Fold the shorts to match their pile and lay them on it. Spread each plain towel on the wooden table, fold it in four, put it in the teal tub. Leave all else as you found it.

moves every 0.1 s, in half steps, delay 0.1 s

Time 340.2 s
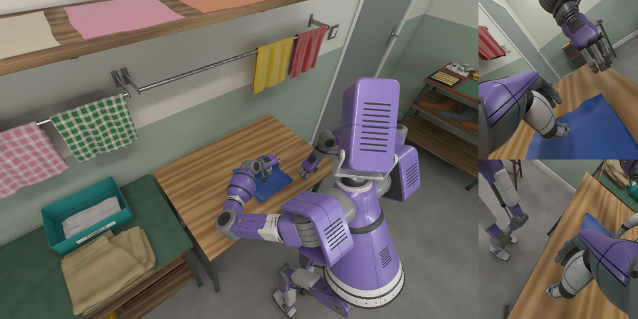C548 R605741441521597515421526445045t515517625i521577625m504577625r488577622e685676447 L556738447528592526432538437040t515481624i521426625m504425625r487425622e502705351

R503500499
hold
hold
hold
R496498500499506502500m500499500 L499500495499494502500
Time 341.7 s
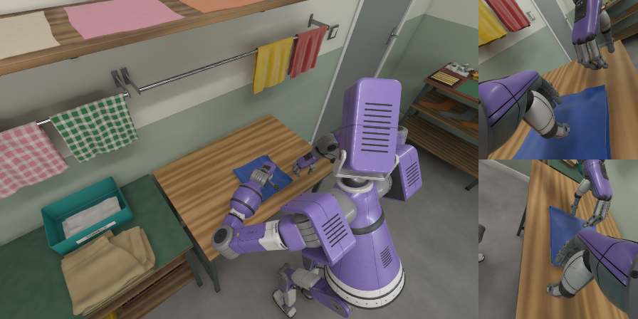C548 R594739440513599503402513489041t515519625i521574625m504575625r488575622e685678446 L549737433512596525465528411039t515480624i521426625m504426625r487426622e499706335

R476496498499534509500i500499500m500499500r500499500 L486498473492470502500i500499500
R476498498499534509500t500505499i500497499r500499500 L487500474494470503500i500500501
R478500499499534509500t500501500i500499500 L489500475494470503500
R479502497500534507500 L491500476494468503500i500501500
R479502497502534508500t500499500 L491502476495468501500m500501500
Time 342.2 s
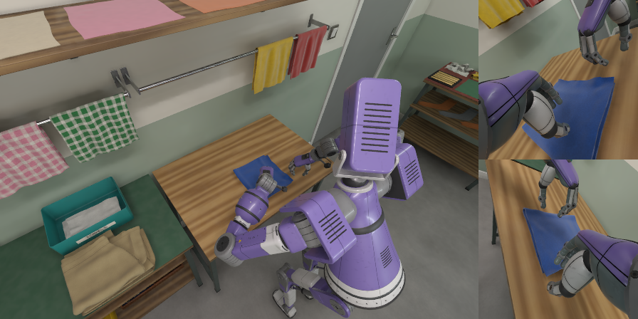C548 R588738439505600499402505520037t515521624i521572625m504574625r488574622e684681446 L545737425502598521492521403039t515480624i521426626m504426625r487426622e502710330

R479504497505532507500m500499500 L491506479494470499500
R480506498505532507500e475528504 L493508480494470499500e516516500
R479508497505534507500 L495510481496468500500e517518503
R479508497503534506500i500499500r500499500 L495510481496468500500t500499500i500501500r500501500e521520503
R480508495503534506500 L495512481494470499500
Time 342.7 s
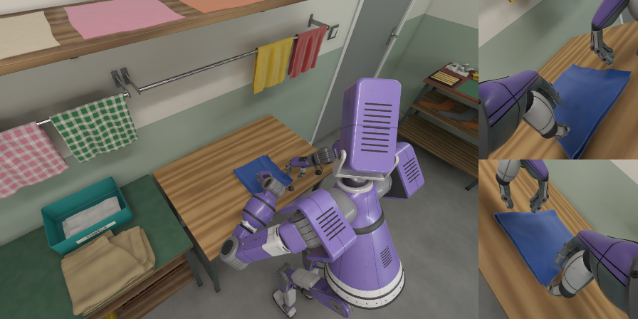C548 R582740439498600502413497550037t515521624i521573625m504573625r488574622e678689447 L543739419498599516521516404038t515480624i521427625m504427625r487426622e507715328

R480508498505534507500 L495512481494470499500
R481508496506532506500 L494510483495472501500
R483506497504528505500 L495508485495476501500
R488504497502522504500 L495508488496480500500
R492504498501514503500 L498506492498486499500
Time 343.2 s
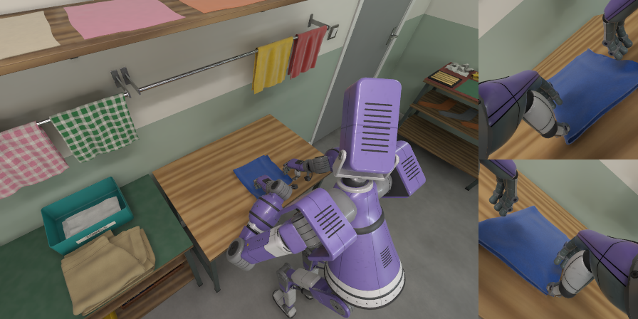C548 R576741438493600507432490573036t515521624i521572625m504573625r488573622e668701445 L541741415495599510546511412037t515479624i521428625m504427625r487427621e513721329

hold
L501500498499498502500
hold
hold
R497506501 L499506502
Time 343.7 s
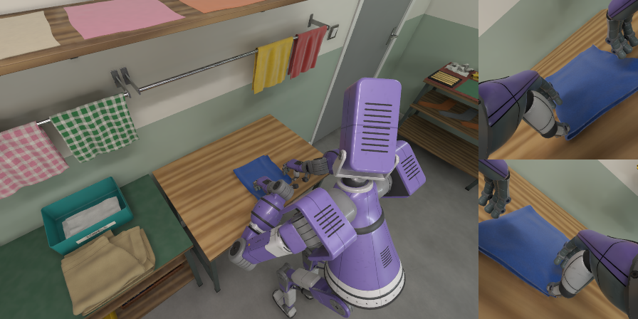C548 R576742438493599508436490576036t515521624i521572625m504573625r488573622e665704444 L541742414494599509550511414037t515479624i521428625m504427625r487427621e515722330

R495512501501500498500 L496512502
R494520503 L496520502
R494528503 L495526504498500499500
R495532501 L498532503
R496534502 L499536502
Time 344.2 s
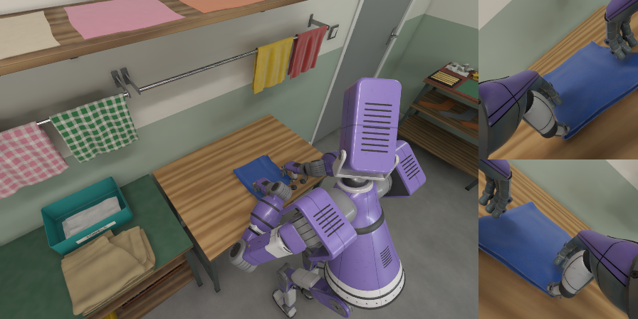C548 R574747439494599508435490576036t515521624i521572625m504573625r488573622e665706443 L540747414495600508550510414037t515479624i521428625m504427625r487427621e515723328

R499532502e503504495 L500532500
R500530500e502504497 L501530498
R500522500e502504497 L500524500
R501516498 L500516500
R500508500 L500508500
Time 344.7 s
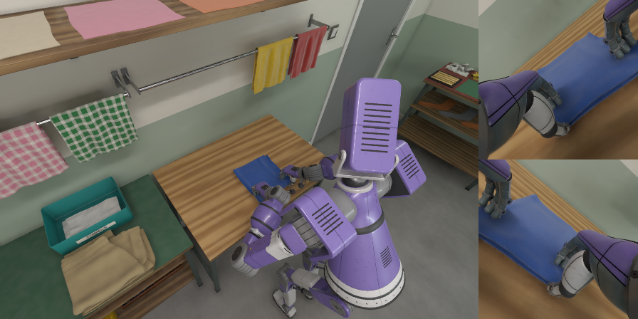C548 R574754439494599508435490576036t515521624i521572625m504573625r488573622e665708442 L540754414495600508550510414037t515479624i521428625m504427625r487427621e516724325

R500504500
Ri500501500
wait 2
R500504500 L500504500
L500506500
R500504500
R500504500 Lr501499501
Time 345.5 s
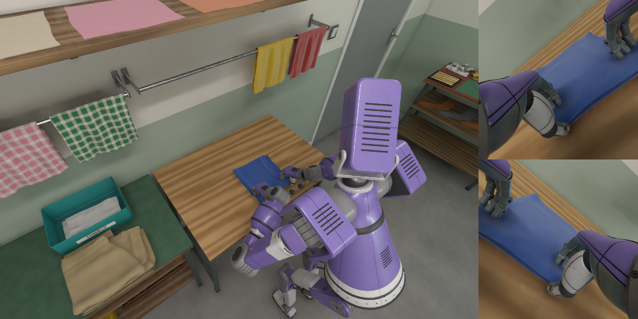C548 R574755439493599508435489576037t515521624i521572625m504573625r488573622e665708441 L540755414494599509550510414036t515479624i521428625m504427625r487427621e517724325

R500506500 L498506499
R499506502500500500500t500502500i500498500m500498500r500498500 Lt500498500i500502500m500502500r500502500
R499506502502500501500t501510498i500494499m500497499r500494500 L499506502501500498500t501491498i500505499m500503499r500507500
R498506503t502523494i500487497m500494498 L498506503503500499500t501481495i500511497m500506498
R498506503502500501500t503534488i499481494m500490497r500495500 L498506503502500501500t503470490i500517495m500509497r500505500
R498504503503500502500t503529488i499481494m500490498r500496500 L498504503503500502500t503471488i499518494m500510497
